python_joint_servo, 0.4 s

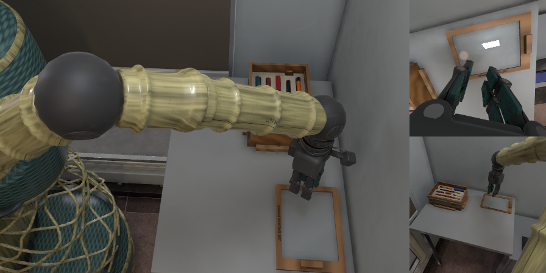R joints 140 18 22 94 -33 -56 58, 798 -202 121, 0 1 -100, -53 -85 -1, 28. Torso joints 482. Camera 592 -820 1074, -2 62 -78, 100 1 -1
arm.servo_j([2.449, 0.317, 0.379, 1.635, -0.574, -0.984, 1.018])
arm.gripper.move(0.028)
torso.move(0.482)

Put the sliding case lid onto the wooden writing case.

arm.servo_j([2.438, 0.459, 0.381, 1.606, -0.695, -1.049, 0.687])
